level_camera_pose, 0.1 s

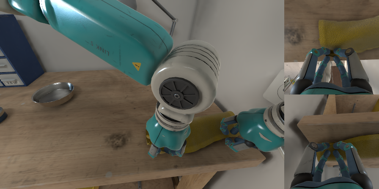R 239 272 190, 1 90 43, -74 -28 61, 17, tips 0 -16 123, 15 0 122, 0 14 123, -14 0 122. L 49 277 168, -2 98 18, 66 -12 74, 18, tips 0 16 123, 14 0 122, 0 -15 123, -15 0 122. Base. Camera 318, 0 59 81, 100 0 0
R560568297501590543426472561017t500500500i500500500m500500500r500500500 L512569292498598518566488574018t500500500i500500500m500500500r500500500 B500500500

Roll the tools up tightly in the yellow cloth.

R560568297501590543426471561025t500497501i504500501m500505501r495500501 L512569292498598518567488574026t500503501i506500501m500496501r496500501
